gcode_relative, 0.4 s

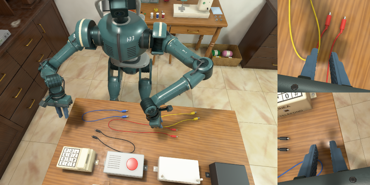R 497 -262 148, 42 0 -91, 0 -100 0, 24. L 460 261 79, 0 36 -93, 100 1 0, 24. Base. Camera 798 194 888, -55 -8 -83, -12 99 -2

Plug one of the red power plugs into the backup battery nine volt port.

M100 (base) 4.4 40.9 0.1
